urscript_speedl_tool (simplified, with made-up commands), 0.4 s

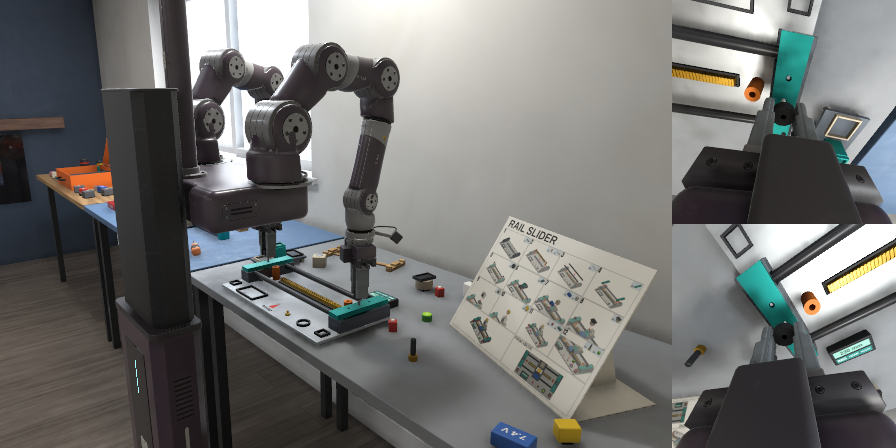R 52 472 1210, -1 100 0, -29 0 96, 25. L -211 477 1552, 0 100 0, -61 0 79, 25. Base. Camera 567, 0 24 97, 100 1 0

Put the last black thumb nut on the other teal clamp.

right: speedl(in_tool([0.000, 0.000, 0.014, 0.00, 0.00, 0.53]), a=5)
right: rq_move(254)
left: speedl(in_tool([-0.001, -0.001, 0.015, 0.00, 0.01, 0.52]), a=5)
left: rq_move(255)
set_base([0.000, 0.000, 0.000])
